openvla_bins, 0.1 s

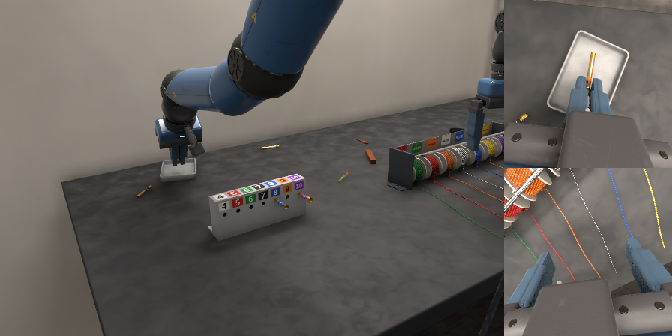R 482 -50 794, 5 94 34, 100 -6 0, 94. L -179 -24 983, -17 60 78, 93 -17 33, 7. Base. Camera 350, -5 -94 -34

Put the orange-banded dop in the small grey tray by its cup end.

128 128 128 128 128 128 255 128 130 129 128 128 128 0 128 128 128
